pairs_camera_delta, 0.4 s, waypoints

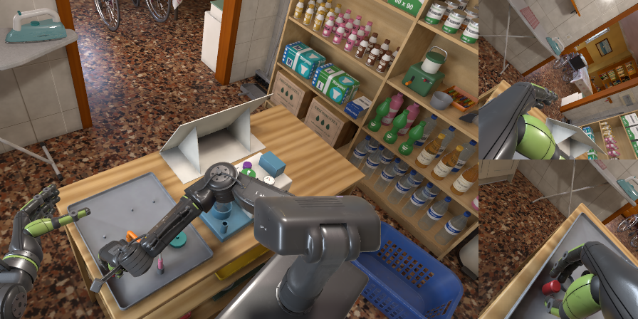R -372 324 1050, -17 67 72, -72 -58 38, 26, tips 15 25 124, 24 66 126, 6 66 125, -10 40 66, -21 39 59. L -352 85 729, 59 -51 62, 80 32 -50, 96, tips 15 12 123, 21 -106 124, 4 -106 125, -13 -107 122, -28 -104 102. Base. Camera 1060, 15 -69 -71

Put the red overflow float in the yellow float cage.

R: position x=+0 y=+0 z=+0 grip=-13 thumb thumb_x=+0 thumb_y=+6 thumb_z=+0 index index_x=+0 index_y=-10 index_z=+0 middle middle_x=+0 middle_y=-8 middle_z=+0 ring ring_x=+0 ring_y=+0 ring_z=+0 little little_x=+1 little_y=+0 little_z=+0 | L: position x=+0 y=+0 z=+0 | base forward=+0 left=+0 turn_left=+0.0
